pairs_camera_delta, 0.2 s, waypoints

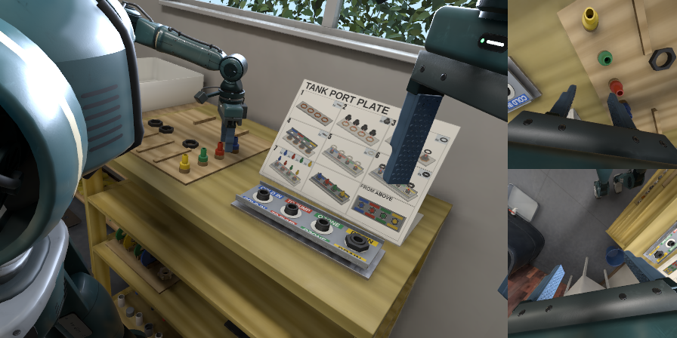R 131 29 234, -13 88 46, -20 -48 85, 110. L -77 -75 980, -13 88 47, -24 -48 84, 58. Base. Camera 1341, 13 -88 -46

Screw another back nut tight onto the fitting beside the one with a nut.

R: position x=+0 y=+0 z=+0 | L: position x=-40 y=-25 z=+35 rotation rx=+2.9 ry=-19.3 rz=-10.1 | base forward=+0 left=+0 turn_left=+0.0
